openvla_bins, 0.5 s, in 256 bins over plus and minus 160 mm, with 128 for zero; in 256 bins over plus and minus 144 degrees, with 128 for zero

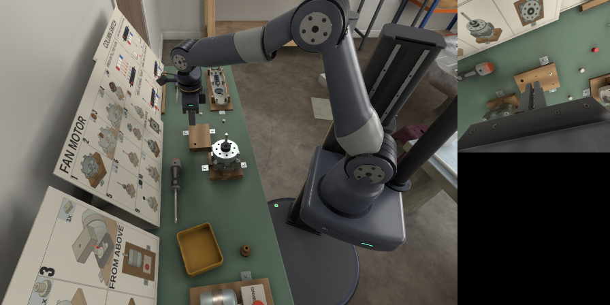R -120 -106 834, -5 67 74, -10 -75 66, 5. Base. Camera 652, 5 -66 -75

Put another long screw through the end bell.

152 126 85 127 138 139 0 128 128 128
